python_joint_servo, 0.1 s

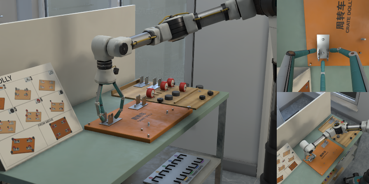R joints 68 25 -75 64 70 -89 -68, 692 -214 50, -4 -3 -100, -27 96 -2, 53, tips 0 -34 199, 30 18 199, -26 15 199. Torso joints 469. Base. Camera 1031 1456 636, -26 -93 -27, -96 27 0
arm.servo_j([1.189, 0.443, -1.312, 1.124, 1.215, -1.546, -1.190])
arm.gripper.move(0.053)
arm.move_thumb(0.000, -0.034, 0.199)
arm.move_index(0.030, 0.018, 0.199)
arm.move_middle(-0.026, 0.015, 0.199)
torso.move(0.469)
base.move(0.000, 0.000, 0.000)

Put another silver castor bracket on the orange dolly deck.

arm.servo_j([1.206, 0.459, -1.300, 1.156, 1.225, -1.578, -1.175])
arm.move_middle(-0.028, 0.016, 0.199)
